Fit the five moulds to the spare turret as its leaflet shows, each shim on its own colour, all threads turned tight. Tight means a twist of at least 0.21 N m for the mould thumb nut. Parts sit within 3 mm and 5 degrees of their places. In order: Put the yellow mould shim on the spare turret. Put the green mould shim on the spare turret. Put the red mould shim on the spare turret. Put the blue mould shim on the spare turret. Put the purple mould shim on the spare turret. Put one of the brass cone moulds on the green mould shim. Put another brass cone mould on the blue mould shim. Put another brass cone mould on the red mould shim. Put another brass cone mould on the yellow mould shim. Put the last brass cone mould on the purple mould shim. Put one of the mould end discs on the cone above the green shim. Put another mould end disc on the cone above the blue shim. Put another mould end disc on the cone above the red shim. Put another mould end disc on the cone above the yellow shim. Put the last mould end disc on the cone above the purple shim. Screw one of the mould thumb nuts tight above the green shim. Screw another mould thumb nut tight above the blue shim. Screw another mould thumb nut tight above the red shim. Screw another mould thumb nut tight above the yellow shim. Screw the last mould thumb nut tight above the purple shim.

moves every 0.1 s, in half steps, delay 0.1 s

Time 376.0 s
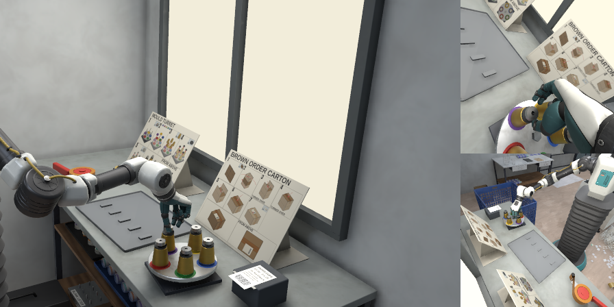C518 R466670593500600499548500588038t504518623i524571625m506571626r490540566l479539559e395616519

R498496536t510502501
R514496526t507505500
R525496517t505510500
R533498503t501512500
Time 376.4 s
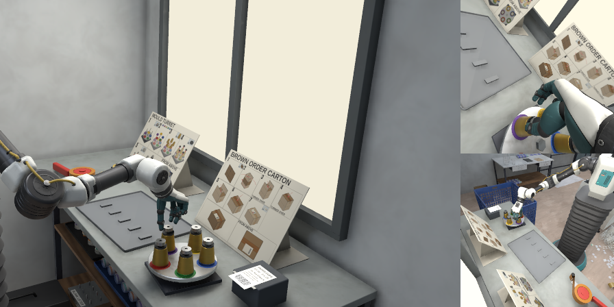C518 R465670599499600500548501588047t516509625i524571625m506571626r490540566l479539559e393620525

R533498490t497514499
R529498477t494513499
R519498466t487510499
R505500461t485501500
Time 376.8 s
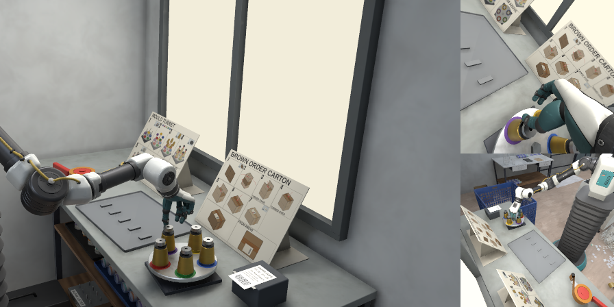C518 R470670598499600500549500587027t528529623i524571625m506571626r490540566l479539559e396619528

R487502464t487493501
R472502475t488487502
R460502488t493481503
R458502505t498478504
